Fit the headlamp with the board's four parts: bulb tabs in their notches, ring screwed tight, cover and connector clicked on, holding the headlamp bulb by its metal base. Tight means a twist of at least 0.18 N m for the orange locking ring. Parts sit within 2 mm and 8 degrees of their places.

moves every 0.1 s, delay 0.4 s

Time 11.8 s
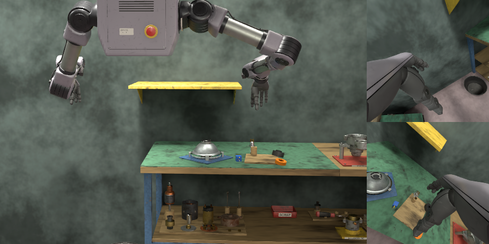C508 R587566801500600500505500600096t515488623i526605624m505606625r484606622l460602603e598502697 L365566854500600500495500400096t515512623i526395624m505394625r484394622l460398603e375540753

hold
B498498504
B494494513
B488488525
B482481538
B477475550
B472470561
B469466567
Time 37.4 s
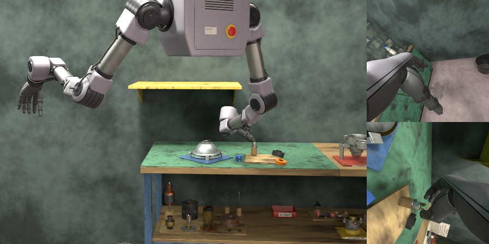C508 R587609832574566510487500599030t515524625i522569625m505569625r489541562l473539556e584553732 L350566742500600500557500418096t515512623i526395624m505394625r484394622l460398603e420540668

R509494500500507530500
R508495500500507527500
R505497500500505520500
R503498501500503513500
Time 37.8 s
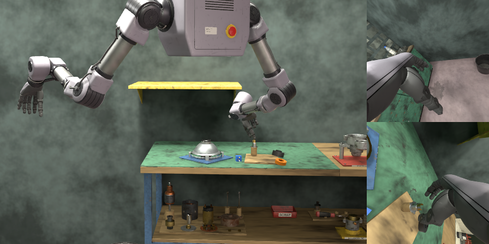C508 R589606832538593502496500600051t515513625i523580625m505580625r489540566l473538560e603545734 L350566742500600500557500418096t515512623i526395624m505394625r484394622l460398603e420540668

R502499500500501507500
hold
R501500500500500501500
hold
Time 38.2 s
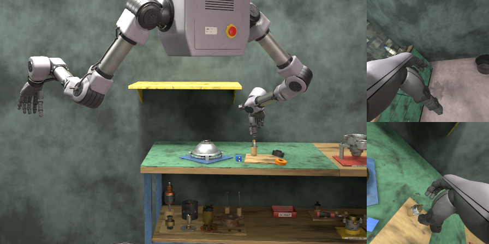C508 R590604832504600500505500600053t515513625i524581625m505581625r489540566l473538560e621531737 L350566742500600500557500418096t515512623i526395624m505394625r484394622l460398603e420540668

hold
hold
hold
R500508500t500505500i500497500m500496500
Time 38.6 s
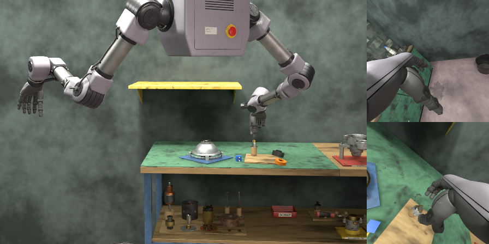C508 R590604832500600500505500600053t515513625i524581625m505581625r489540566l473538560e623528738 L350566742500600500557500418096t515512623i526395624m505394625r484394622l460398603e420540668

R500516500t500506500i500495500m500495500
R500522500m500495500
R500522501i500499500m500499500
R500518500t501510499i500496500m500496499r500500498l500500498
R500512500t500502500i500497500m500497500r500500501l500499500
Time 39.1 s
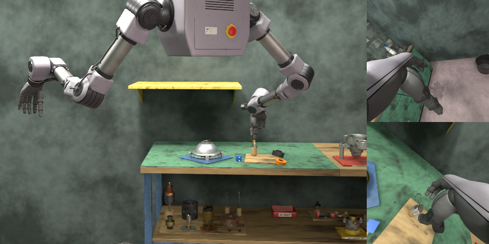C508 R591606832500600500505500600049t515515625i523579625m505579625r489540566l473538560e622529738 L350566742500600500557500418096t515512623i526395624m505394625r484394622l460398603e420540668

R500506500t500504500i500495500m500495500r500500501
Rt500503500i500495500m500496500r500500501l500500501
Rt500504500i500495500m500495500
Rt500504500i500495500m500495500
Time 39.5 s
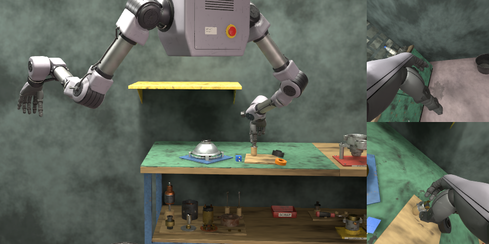C508 R591615832500600500505500600037t515522624i523575625m505574625r489540565l473538559e616535736 L350566742500600500557500418096t515512623i526395624m505394625r484394622l460398603e420540668

Rt500504500i500495500m500496500
Rt500504500i500495500m500495500
Rt500504500i500495500m500495500
Rt500504500i500495500m500495500
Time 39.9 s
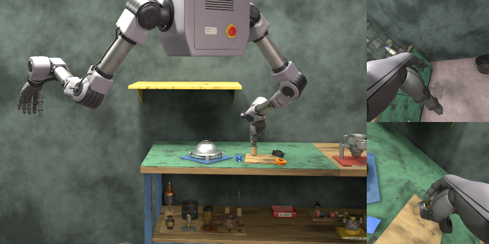C508 R591616832500600500505500600028t515526624i522569625m505569625r489540566l473538560e614537736 L350566742500600500557500418096t515512623i526395624m505394625r484394622l460398603e420540668

Rt500504500i499495500m500495500
Rt500502500i500499500m500499500
Rt501510497i500496498m500496498r500500498l500500499
Rt501519494i499492497m500493496r500500497l500500497
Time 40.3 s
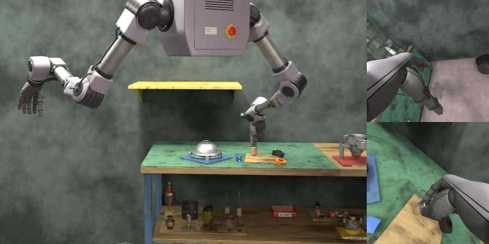C508 R591616832500600500505500600018t515530625i522563625m505563625r489540566l473538560e614537736 L350566742500600500557500418096t515512623i526395624m505394625r484394622l460398603e420540668

R500498500t502522492i499489496m500491495r500500497
R500488500m500491496r500500497
R501475500m500490496r500500497l500500498
R502464501i499488496r500500497l500500498
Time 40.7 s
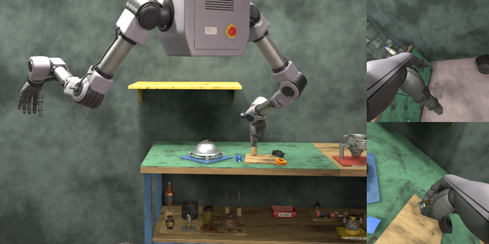C508 R591616832500600500505500600015t515531625i522562625m505561625r489540565l473538559e615537736 L350566742500600500557500418096t515512623i526395624m505394625r484394622l460398603e420540668

R499457501m500489496r500500497l500500498
R490458500500497500500r500501497l500500498
R478465498500493500500
R460479495500486500500r500501498l500501498
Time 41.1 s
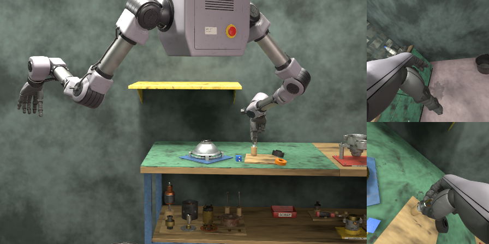C508 R591609832500600500505500600013t515533624i522561625m505561625r489540561l473538556e619533736 L350566742500600500557500418096t515512623i526395624m505394625r484394622l460398603e420540668

R446492494500481500500
R438500494500479500500
R437501494500478500500i499489496r500501499l500501499
R437501495499477501500
